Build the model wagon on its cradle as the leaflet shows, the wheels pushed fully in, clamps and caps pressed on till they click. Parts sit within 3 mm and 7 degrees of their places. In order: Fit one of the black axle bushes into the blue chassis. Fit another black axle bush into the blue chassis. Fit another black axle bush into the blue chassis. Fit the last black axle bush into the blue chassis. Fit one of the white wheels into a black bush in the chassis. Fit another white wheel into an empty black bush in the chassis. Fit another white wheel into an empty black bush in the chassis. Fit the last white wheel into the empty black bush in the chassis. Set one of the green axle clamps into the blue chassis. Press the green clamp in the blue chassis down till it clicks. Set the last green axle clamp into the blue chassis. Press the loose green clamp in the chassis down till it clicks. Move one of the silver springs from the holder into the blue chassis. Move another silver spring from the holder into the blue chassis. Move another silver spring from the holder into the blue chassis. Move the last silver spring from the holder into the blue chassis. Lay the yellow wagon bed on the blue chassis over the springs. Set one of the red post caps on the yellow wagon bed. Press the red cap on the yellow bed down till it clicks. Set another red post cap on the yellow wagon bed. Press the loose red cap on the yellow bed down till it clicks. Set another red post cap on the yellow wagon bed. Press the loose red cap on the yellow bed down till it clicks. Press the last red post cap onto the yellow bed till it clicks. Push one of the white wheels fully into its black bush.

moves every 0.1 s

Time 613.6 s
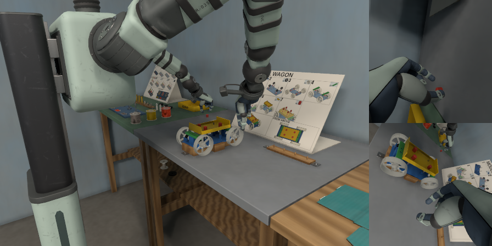C516 R544555436500600500501500600013t512521605i513557605m505537562r491534555e532459361 L527580581493593535403502475013t513479604i513442605m505463563r491466555e455491536

L504507531501494499500
L502505520501495499500
L501503511
L499501504501499500500
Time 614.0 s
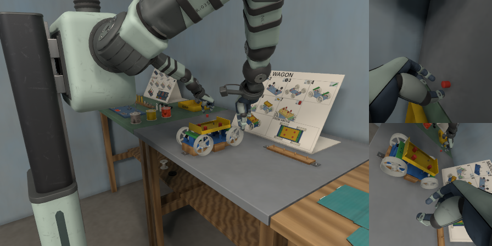C516 R544556436500600500501500600013t512521605i513557605m505537562r491534555e532459361 L529583591491593535405502468013t513479604i513442605m505463563r491466555e459501532

hold
hold
hold
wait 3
L499502498
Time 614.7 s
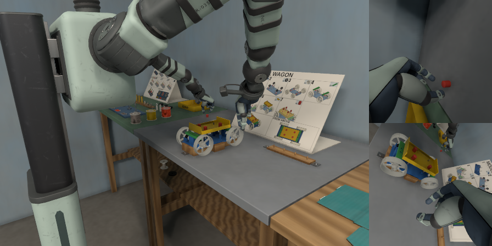C516 R544556436500600500501500600013t512521605i513557605m505537562r491534555e532459361 L529583591490593535405502468013t513479604i513442605m505463563r491466555e459502532

L500506498
L500509498500501500500
L499508498
L498506498
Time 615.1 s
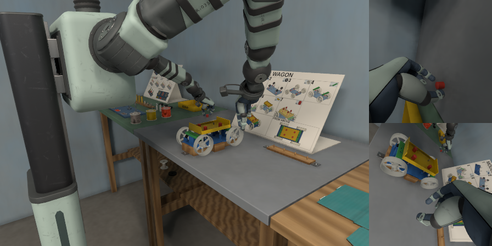C516 R544556436500600500501500600013t512521605i513557605m505537562r491534555e532459361 L529587591490593535405502469013t513479604i513442605m505463563r491466555e460506531

L499502499
L499501499
hold
hold
hold
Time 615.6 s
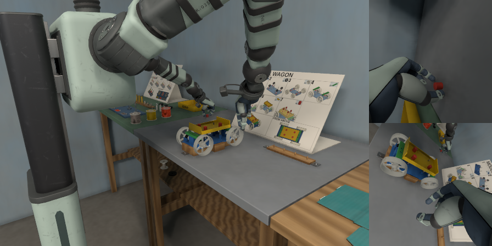C516 R544556436500600500501500600013t512521605i513557605m505537562r491534555e532459361 L529588591491593535405502469013t513479604i513442605m505463563r491466555e461507530

L497498499t500497500i500504500
L497498500500499500500t500495500i500505500
Li500505500
Lt500496500i501505500
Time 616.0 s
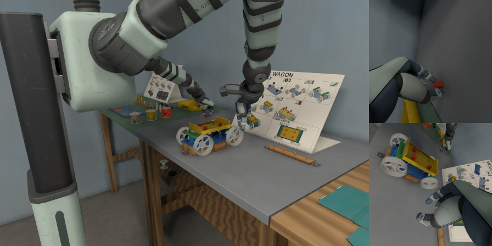C516 R544556436500600500501500600013t512521605i513557605m505537562r491534555e532459361 L529588591490593535405502468007t513475605i513447605m505463563r491466555e461507530

L498499498t500496500i501505500
Lt500496500i501505500
Lt500499500i500501500
Lt500496498i500505498m500500498r500500499
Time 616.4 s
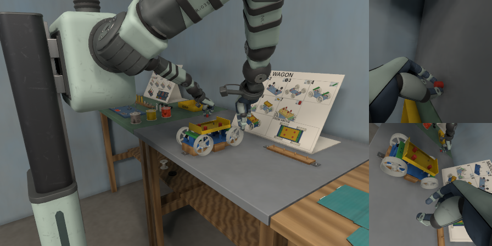C516 R544556436500600500501500600013t512521605i513557605m505537562r491534555e532459361 L529588591490593535405502468004t513473605i513449606m505463563r491466555e461507530

Lm500500497r500500498
Lt500494498i501506498
Li501505499m500500497r500500498
Lr500500498
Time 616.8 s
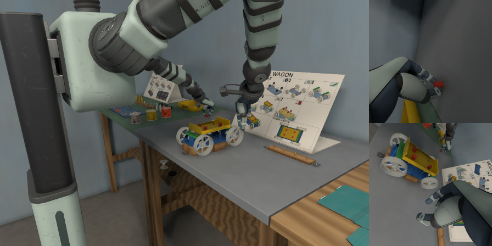C516 R544556436500600500501500600013t512521605i513557605m505537562r491534555e532459361 L529588591490593535405502468003t513473604i513450605m505463559r491466553e461507530

Lt501495499m500500498
hold
L498497499
L498495499
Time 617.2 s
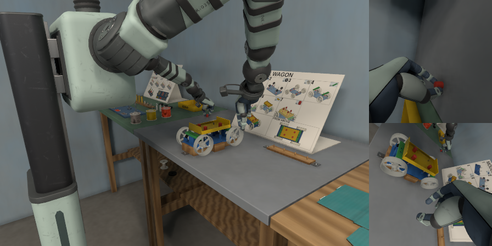C516 R544556436500600500501500600013t512521605i513557605m505537562r491534555e532459361 L529587591490593535405502468003t513473604i513450606m505463558r491466552e461507530

L498492499
L498490497
L498483489
L497477478500501500500
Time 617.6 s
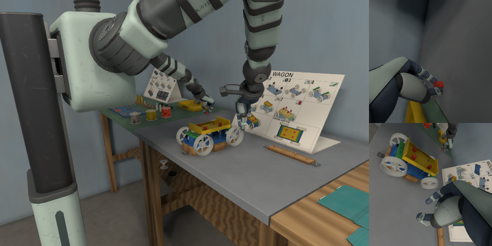C516 R544556436500600500501500600013t512521605i513557605m505537562r491534555e532459361 L529582588491593535405502468003t513473604i513450606m505463558r491466552e459500533

L498476466500503500500
L498479457500503500500e489468506
L499482453499503500500
L500485453499504500500
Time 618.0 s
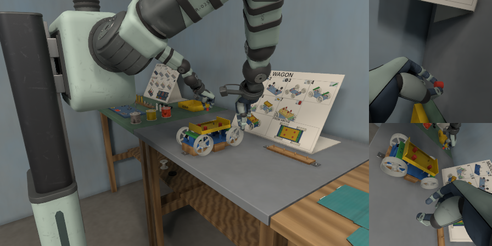C516 R544555436500600500501500600013t512521605i513557605m505537562r491534555e532459361 L528573569493593536404503474003t513473604i513450606m505463558r491466552e454484536

L500487452500504501500
L500487451500503501500
L500487451500503500500
L500489451500504500500
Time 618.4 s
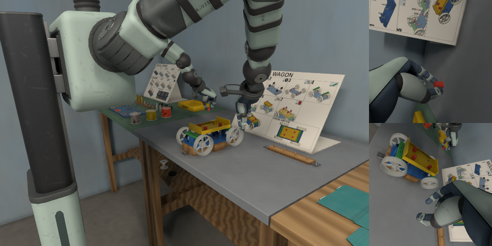C516 R544556436500600500501500600013t512521605i513557605m505537562r491534555e532459361 L528567548495593537402503479003t513473604i513450606m505463558r491466552e454475533

L500490451499504500500e509491491
L500490451499503500500e511492489
L500491451500503501500e515493486
L501491450500504501500e518493483
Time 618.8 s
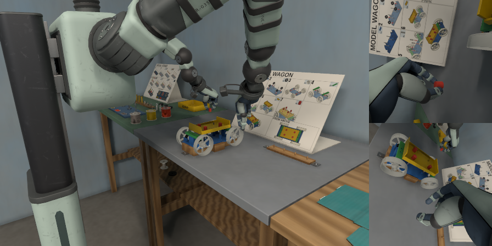C516 R544555436500600500501500600013t512521605i513557605m505537562r491534555e532459361 L528563526497593537401503485003t513473604i513450606m505463558r491466552e459470528

L501493450500504500500e519492480
L500494450500504500500e521494477
L500495450500504500500
L500496451500504500500
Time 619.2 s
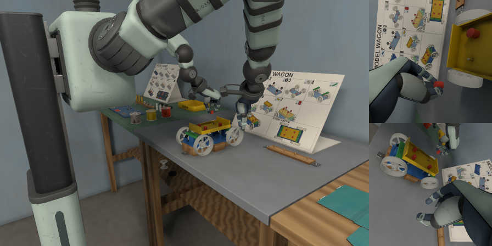C516 R544556436500600500501500600013t512521605i513557605m505537562r491534555e532459361 L528560504500593537400503492003t513473604i513450606m505463558r491466552e467467518

L499500457500503500500
L499503463500503500500
L499506475
L499507486
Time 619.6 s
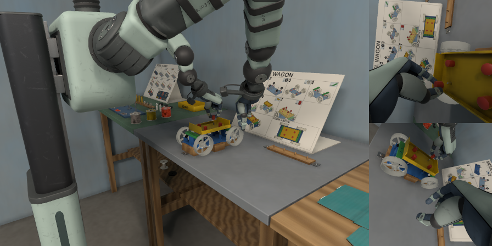C516 R544556436500600500501500600013t512521605i513557605m505537562r491534555e532459361 L527562490501593537400503495003t513473604i513450606m505463558r491466552e474468508

L499504494
hold
L499499500500501500500
hold
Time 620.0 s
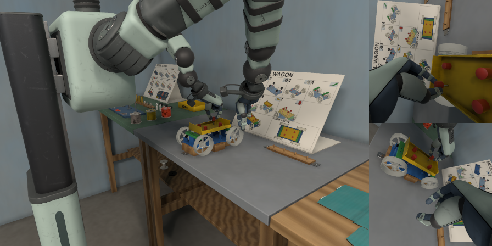C516 R544556436500600500501500600013t512521605i513557605m505537562r491534555e532459361 L527563489501593537400503496003t513473604i513450606m505463558r491466552e475469506

L498500501500500500500
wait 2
L499499501
L499500501
L499500501
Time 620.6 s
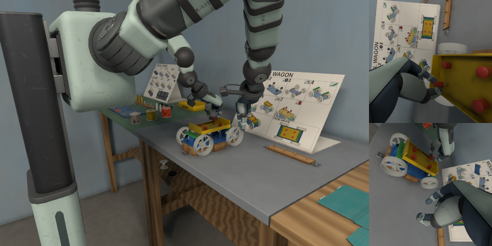C516 R544556436500600500501500600013t512521605i513557605m505537562r491534555e532459361 L527563490501593537400502495003t513473604i513450606m505463558r491466552e475469507

hold
hold
L498501501499500498500
L498502502498500497500
L497502501499500498500
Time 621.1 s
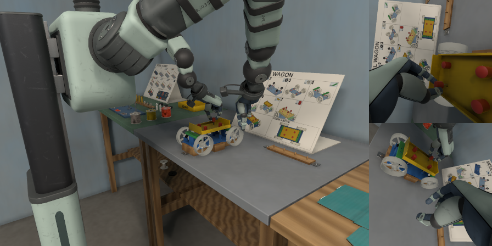C516 R544556436500600500501500600013t512521605i513557605m505537562r491534555e532459361 L527564490503593536400505495003t513473604i513450606m505463558r491466552e475469508

L498500500500500499500
hold
L499499500
hold
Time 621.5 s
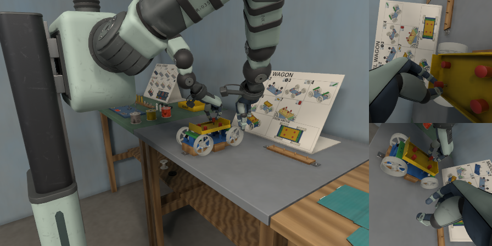C516 R544556436500600500501500600013t512521605i513557605m505537562r491534555e532459361 L527564490503593536400505495003t513473604i513450606m505463558r491466552e475469508

hold
L498500500500500499500
hold
L498501499500500499500
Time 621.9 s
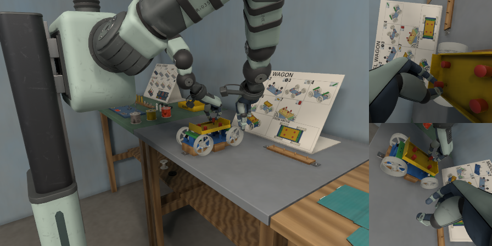C516 R544556436500600500501500600013t512521605i513557605m505537562r491534555e532459361 L527564490504593536400506495003t513473604i513450606m505463558r491466552e475470508

L498502499
L498503500
L499504500
L498504500
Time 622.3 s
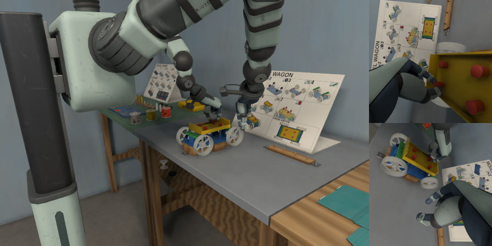C516 R544556436500600500501500600013t512521605i513557605m505537562r491534555e532459361 L527566490505593536400507495003t513473604i513450606m505463558r491466552e475471508

L498504500
hold
L498501500
L498500500
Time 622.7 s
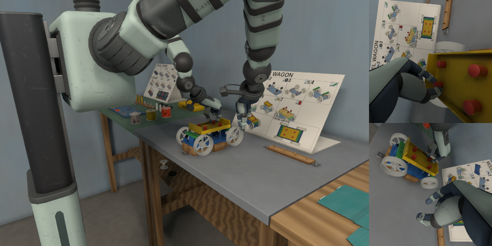C516 R544556436500600500501500600013t512521605i513557605m505537562r491534555e532459361 L527567490505593536400507495003t513472604i513450606m505463558r491466552e476471508

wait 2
Lt500498500i500503499
Lt500499500i500500501
Lt500501500i500499500
hold
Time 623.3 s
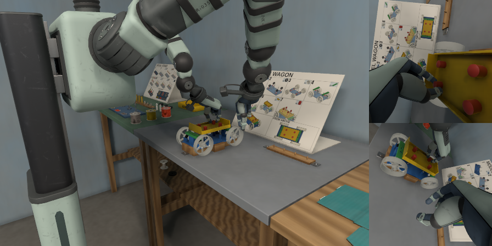C516 R544556436500600500501500600013t512521605i513557605m505537562r491534555e532459361 L527567490504593536400507495004t512473604i513449607m505463558r491466552e476471508

Lt500502500i500499499
hold
Lt501503500i500497500
hold
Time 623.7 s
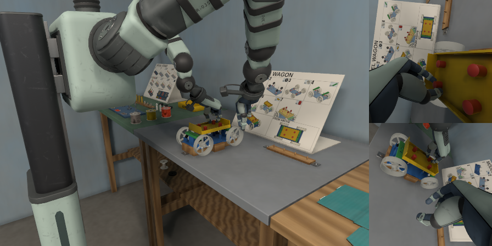C516 R544556436500600500501500600013t512521605i513557605m505537562r491534555e532459361 L527567490504593536400507495007t512475604i513447606m505463558r491466552e476472508

Lt500501500m500500501
Li500498500m500500502r500500502
L499498500m500501503r500500503
L499495500
L499492499m500500502r500500502
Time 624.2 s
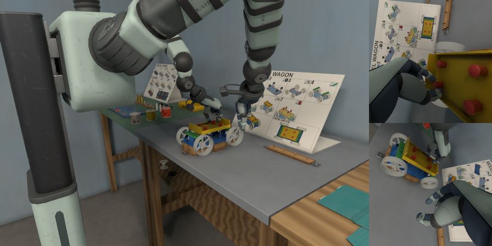C516 R544556436500600500501500600013t512521605i513557605m505537562r491534555e532459361 L527566490505593536400507495009t513476604i513444606m505464561r491466554e476471508

L498491499i499500499
L498492500t500501500m500499501
hold
hold
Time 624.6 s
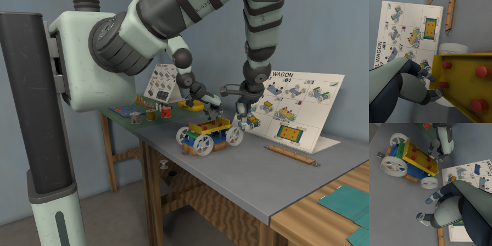C516 R544556436500600500501500600013t512521605i513557605m505537562r491534555e532459361 L527563490505593536400507495010t513476604i513445605m505463562r491466555e475469508

hold
hold
hold
L499499499
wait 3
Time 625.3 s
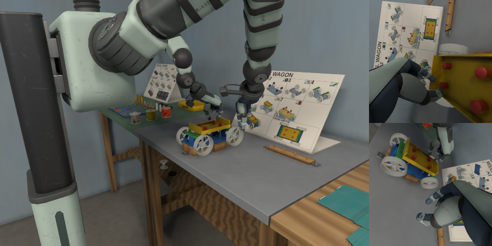C516 R544556436500600500501500600013t512521605i513557605m505537562r491534555e532459361 L527563490504593536400507495010t513477604i513444605m505463562r491466555e475469508

R499500506500504504500t500497500i499503500
R500501512500509508500
R501504516501512510500i500503500
R501507518501514511500
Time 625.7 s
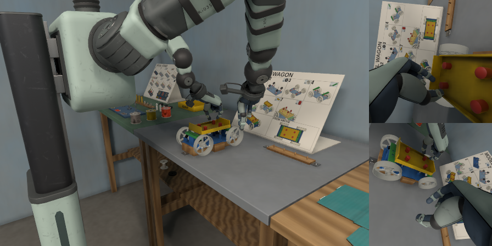C516 R544557440490599502513500599017t512519605i512560605m505537562r491534555e534461365 L527563490505593536400507495010t513477604i513444605m505463562r491466555e475469508

R501508518501514511500
R501509518501514511500
R501510518501514511500
R500510517501514512500
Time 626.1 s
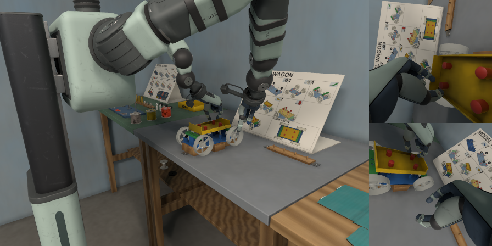C516 R545561448474596507534502594018t512519605i513561605m505537562r491534555e538466371 L527563490505593536400507495010t512477604i513444605m505463562r491466555e475469508

R500511517501514512500
R501511517500514511500
R501511518501513511500
R500512518501514511500
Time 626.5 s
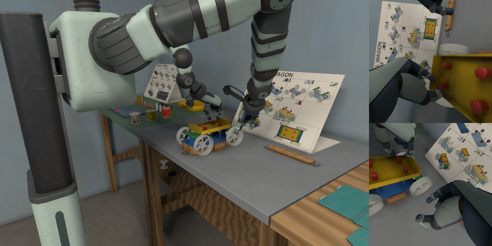C516 R546566456459590516552508585018t512519605i513561605m505537562r491534555e542472377 L527563490505593536400507495010t512477604i513444605m505463562r491466555e475469508

R500513517501514511500
R501513517501514511500
R501513517501514512500
R500513517501514512500
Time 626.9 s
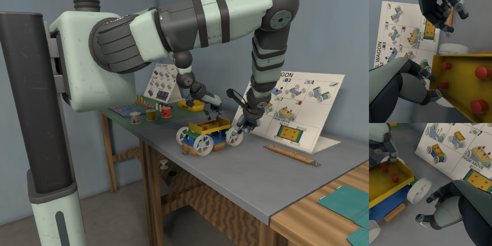C516 R547572464448581528567517573018t512519605i513561605m505537562r491534555e544480382 L527563490505593536400507495010t512477604i513444605m505463562r491466555e475469508

R499513515500512510500
R500512513500510508500
R500510509501508506500
R499508506501505504500
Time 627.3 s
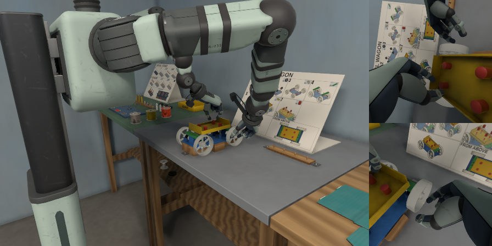C516 R547577470443573537574526562018t512519605i513561605m505537562r491534555e545487386 L527563490505593536400507495010t513477604i513444605m505463562r491466555e475469507

hold
R498501501500501500500
hold
hold
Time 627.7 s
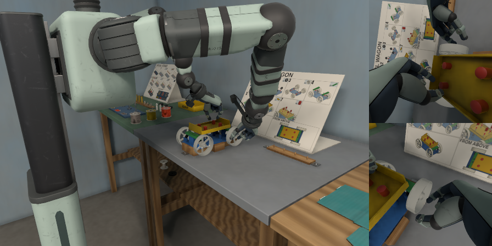C516 R547579471443572539575527560018t512519605i513561605m505537562r491534555e545488387 L527563490505593536400507495010t513477604i513444605m505463562r491466555e475469507

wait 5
R498499501
R497499503
R496499504500500499500
R496499503
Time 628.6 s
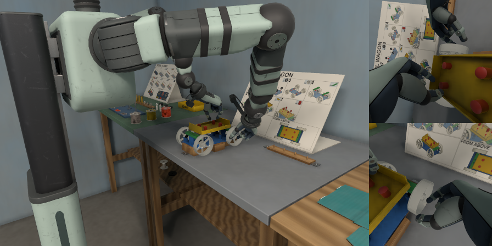C516 R546578472443573539575527560018t512519605i513561605m505537562r491534555e545488388 L527563490505593536400507495010t512477604i513444605m505463562r491466555e475469507

R495499503
R495499504
R496499503
hold
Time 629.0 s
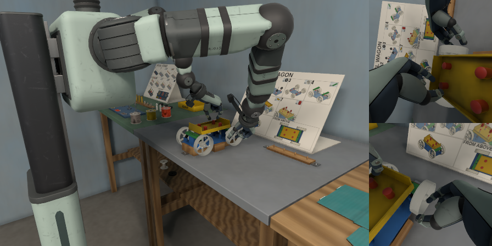C516 R545578473444573539576526560018t512519605i513560605m505537562r491534555e545488389 L527563490505593536400507495010t512477604i513444605m505463562r491466555e475469507

hold
R500499498t501497500i500503500 L498497500t500504500i500496500e499503504
R502497495t500493500i499507500 L497494502t500508500i500492500e497500505
R503493494t500490500i500510500 L492489510500496500500t500511500i500489500
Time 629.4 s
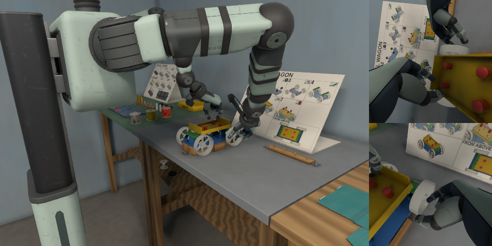C516 R546578472444573539575526560022t513516605i513563605m505537562r491534555e545487388 L527562490505593536400507495015t512480604i513441605m505463562r491466555e474469509

R503488494t500489500i500511500 L486484519500492500500t500512500i500488500
R505479491t500488500i500511500 L480483527500489500500t500512500i500489500
R507470488t500488500i500511500 L475484533500487500500t500512500i500489500
R511464483i500507500e496480474 L474486535500486500500t500512500i500489500
